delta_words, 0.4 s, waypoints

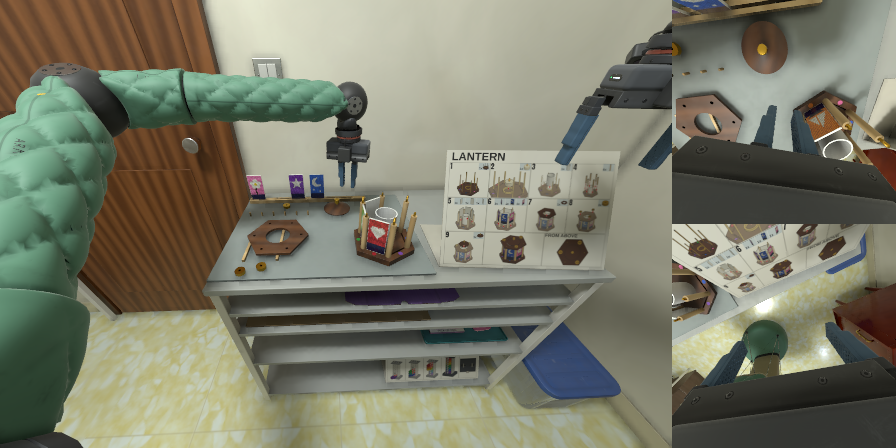R 430 125 348, 0 100 0, 99 0 -16, 110. L 34 289 608, 1 100 0, 95 -1 -30, 22. Base. Camera 446, 0 59 81, 100 0 0

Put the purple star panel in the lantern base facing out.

R right 0 L left 81 down 4 away 64 ccw 48
